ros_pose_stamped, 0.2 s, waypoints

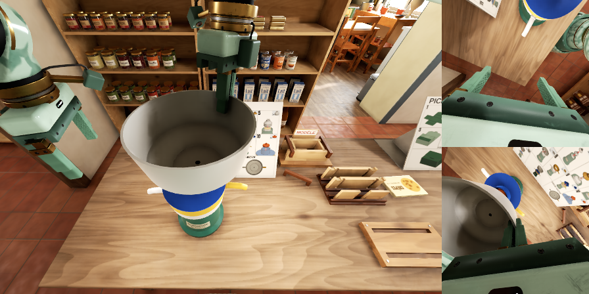R 437 -5 403, -14 8 -99, 84 -52 -16, 3. L 381 284 330, 0 0 -100, -97 -25 0, 99. Base. Head 0 46. Camera 153 1 579, 70 0 -72, 0 -100 0
right_pose: {position: {x: 0.4375, y: -0.0049, z: 0.4034}, orientation: {x: -0.872, y: -0.483, z: 0.042, w: 0.067}}
right_gripper: {position: 0.0029}
left_pose: {position: {x: 0.3810, y: 0.2844, z: 0.3302}, orientation: {x: -0.789, y: 0.614, z: 0.002, w: 0.001}}
left_gripper: {position: 0.0991}
base: {forward: 0.0000, left: 0.0000, turn_left: 0.000}
head: {pan: 0.001, tilt: 0.801}

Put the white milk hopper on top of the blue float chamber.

right_pose: {position: {x: 0.4517, y: 0.0051, z: 0.3791}, orientation: {x: -0.911, y: -0.404, z: 0.035, w: 0.075}}
right_gripper: {position: 0.0000}
left_pose: {position: {x: 0.3809, y: 0.2839, z: 0.3304}, orientation: {x: -0.789, y: 0.614, z: 0.002, w: 0.000}}
base: {forward: 0.0000, left: -0.0001, turn_left: 0.000}
